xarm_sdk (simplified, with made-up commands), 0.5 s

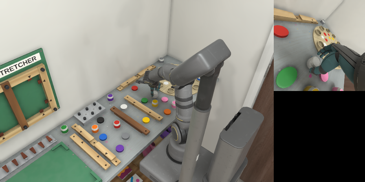R 416 -222 32, 0 0 -100, 25 -97 0, 50, tips 13 8 105, 18 70 106, 3 70 106. Base. Camera -278 677 1019, 52 -55 -65, -74 -68 -1
arm.set_servo_cartesian([415.7, -222.5, 31.6, -179.9, 0.1, 14.5])
arm.set_gripper_position(522)
arm.move_thumb(12.9, 8.0, 104.7)
arm.move_index(18.2, 70.0, 105.7)
arm.move_middle(2.9, 70.2, 105.9)
base.move(0.0, 0.0, 0.0)

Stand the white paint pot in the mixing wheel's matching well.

arm.set_servo_cartesian([416.4, -222.4, 20.2, -179.9, 0.0, 14.5])
arm.set_gripper_position(341)
arm.move_thumb(13.0, 16.1, 104.8)
arm.move_index(17.5, 61.5, 105.7)
arm.move_middle(3.0, 57.8, 106.0)
